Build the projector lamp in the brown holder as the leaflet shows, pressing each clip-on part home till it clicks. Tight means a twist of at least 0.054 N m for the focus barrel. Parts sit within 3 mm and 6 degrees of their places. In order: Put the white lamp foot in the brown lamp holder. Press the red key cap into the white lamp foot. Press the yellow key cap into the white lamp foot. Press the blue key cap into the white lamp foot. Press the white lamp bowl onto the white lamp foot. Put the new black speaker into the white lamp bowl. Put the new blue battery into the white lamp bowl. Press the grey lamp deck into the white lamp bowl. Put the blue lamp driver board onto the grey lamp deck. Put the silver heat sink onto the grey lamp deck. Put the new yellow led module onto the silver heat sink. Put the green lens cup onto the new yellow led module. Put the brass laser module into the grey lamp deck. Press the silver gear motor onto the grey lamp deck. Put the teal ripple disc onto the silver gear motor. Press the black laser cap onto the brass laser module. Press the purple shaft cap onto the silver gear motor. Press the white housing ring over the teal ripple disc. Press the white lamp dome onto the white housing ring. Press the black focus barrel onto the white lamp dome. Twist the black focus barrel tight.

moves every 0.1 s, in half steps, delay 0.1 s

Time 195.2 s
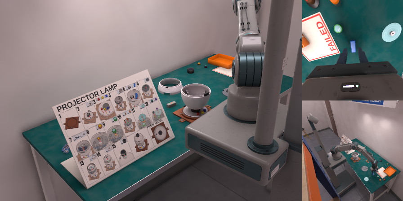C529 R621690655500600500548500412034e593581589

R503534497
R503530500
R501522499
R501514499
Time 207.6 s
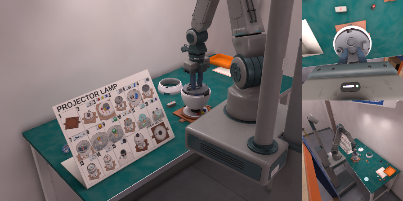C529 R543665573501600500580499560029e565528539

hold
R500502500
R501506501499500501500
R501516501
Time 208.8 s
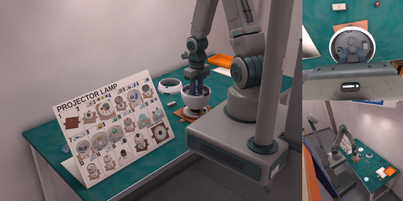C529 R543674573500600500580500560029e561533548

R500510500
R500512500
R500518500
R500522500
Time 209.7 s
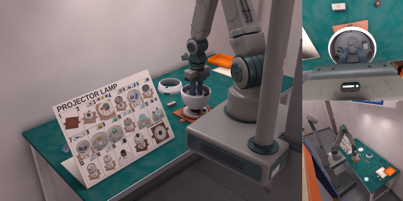C529 R543675573500600500580500560029e560534549

R501516501
R501512501
R501508501
R501504501
R501502501
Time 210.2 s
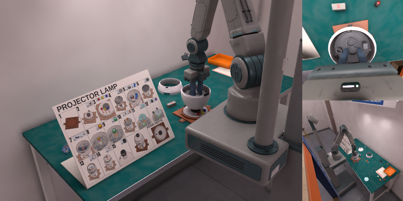C529 R543675573500600500580500560029e560534548

hold
hold
R501500501500500500510
R501500501500500500506
hold
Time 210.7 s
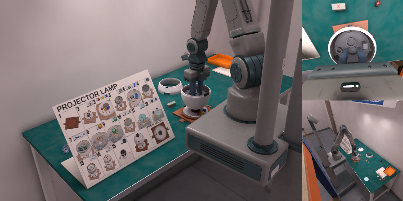C529 R543675573500600500580500560038e560533548

hold
R499492499
R499474499
R499452499
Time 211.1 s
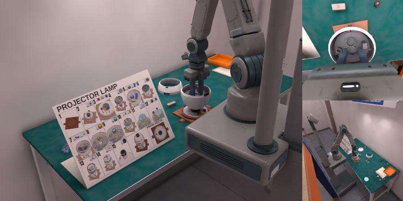C529 R543672573500600500580500560035e561532546

R500434500
R499416501
R497402503
R496392504
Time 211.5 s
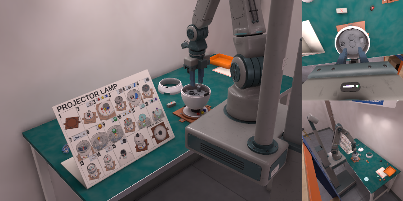C529 R543655573500600500580500560035e569524531

R496386504
R496394507
R496410507
R497432506
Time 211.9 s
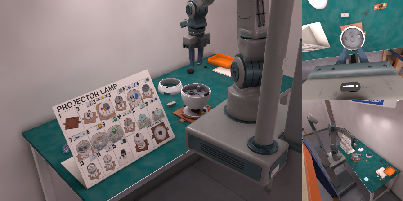C529 R542634574500600501580499560035e573520513

R499452504
R499472501
hold
R501498501
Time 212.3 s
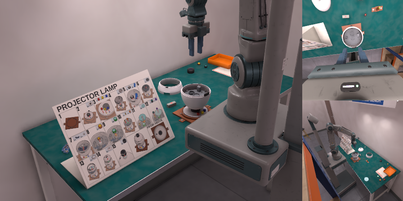C529 R542627575501600500580499560035e574519509

R501500501
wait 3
R500502500
hold
R500502500
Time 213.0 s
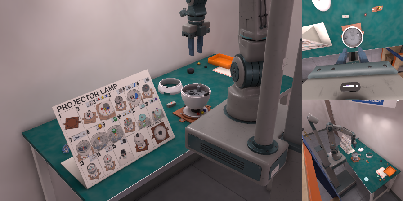C529 R542627575501600500580499560035e574519509

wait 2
B500500501
B502500508
B504500521
B508500537
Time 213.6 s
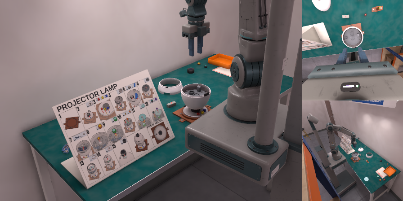C529 R541627575500600500580499561035e573519510

R497500500 B511500550
R497500500500498500500 B513501560
B515501568
B516501574
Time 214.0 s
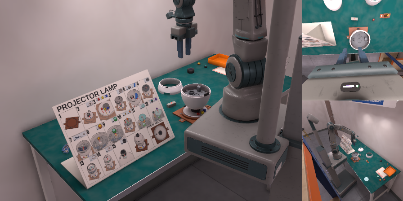C529 R522627568500600500567500574035e565519510

B517501575
B516501574
B516501570
B514501563
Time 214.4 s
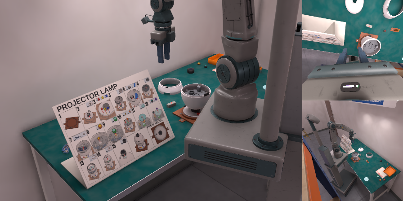C529 R501627556500600500549499587035e556519509

B512501553
B509501540
B506500526
B502500511
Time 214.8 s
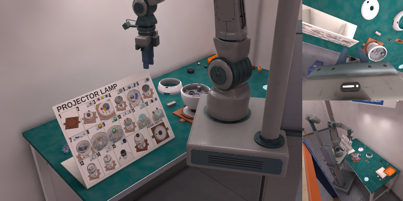C529 R491627548500600501538499592035e551519507

R502500501
hold
hold
R498500501
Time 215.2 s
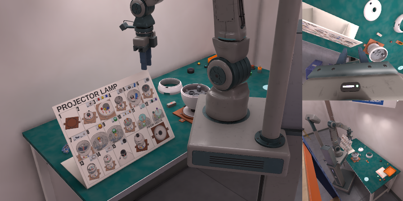C529 R490627547500600500538499593035e551519507

hold
hold
R487500504500488500500
R471500509500474500500
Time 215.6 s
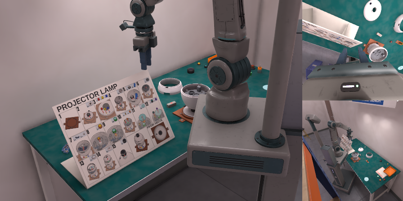C529 R488627548500600500532499595035e550519508

R452500514500458500500
R438500516500442500500
R424502517500428500500
R412508514498418501500
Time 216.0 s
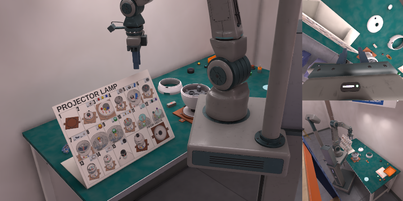C529 R477627551501600500496500600035e542521516

R409528509498414501500
R411550504501412502500
R415566496501412502500
R417572489499412502500
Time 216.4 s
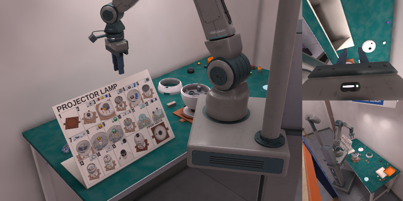C529 R458636551501600500437501577035e527529529

R418574485499412502500
R420574478501412502500
R422574469501412502500
R425574464501412502500
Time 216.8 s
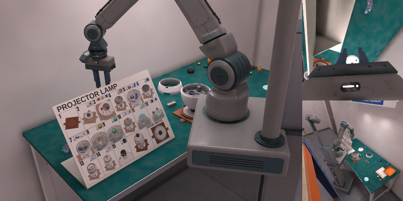C529 R441651547501600499403501524035e511541539

R427572459501412502500
R429572452501412502500e433576526
R431574445499412502500e433580520
R435578442498412501500
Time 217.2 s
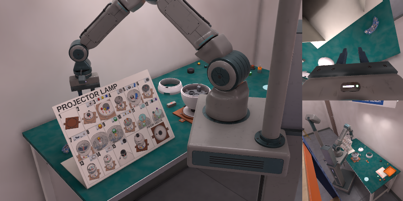C529 R426667538501600499408501461035e496557545

R442580438501416502500
R447580436501424502500
R456570444499436502500
R466558456499450502500
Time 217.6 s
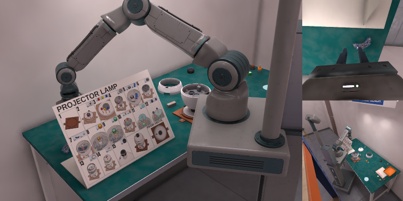C529 R414684524501600499447500415035e483574543

R478542469501466502500
R487528477501476502500
R492514488
R497504497500496500500
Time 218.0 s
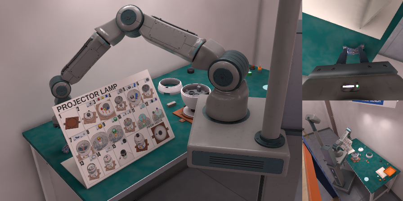C529 R411689520501600500459500409035e479580541

hold
hold
hold
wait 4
R498514501501498502500
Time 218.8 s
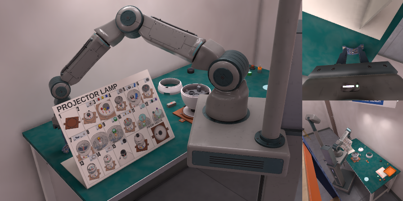C529 R411689520500600500460500408035e479580541

R498528499501498504500
R498534499
R500530500
R501522502
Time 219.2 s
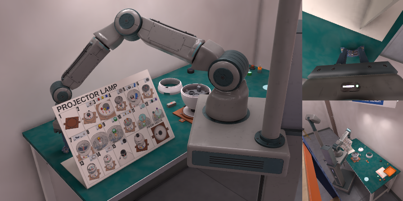C529 R411695520499600500461500408035e477584540

R501514502
R500506500
hold
hold
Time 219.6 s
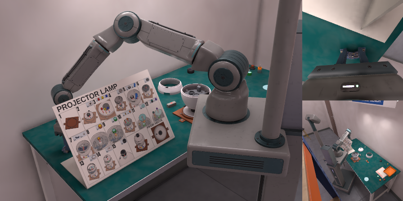C529 R411697520499600500461500408035e477585540

R500500500500500500518
R500498500
R500494500
hold
hold
